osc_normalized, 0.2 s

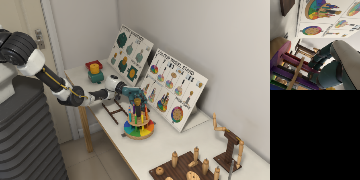R 358 -500 905, -79 -57 -23, 59 -81 2, 7, tips 15 35 125, 24 57 126, 7 57 125, -10 41 64, -21 39 57. Base. Camera -662 -943 1746, 76 35 -55, 38 -92 -5

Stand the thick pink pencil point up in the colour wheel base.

[0.005, -0.002, -0.023, 0.000, 0.000, 0.000, 0.93, 0.000, 0.000, 0.000, 0.000, 0.000, 0.000, 0.000, 0.000, 0.000, 0.000, 0.000, 0.000, 0.000, 0.000, 0.000, 0.000, 0.000, 0.000]
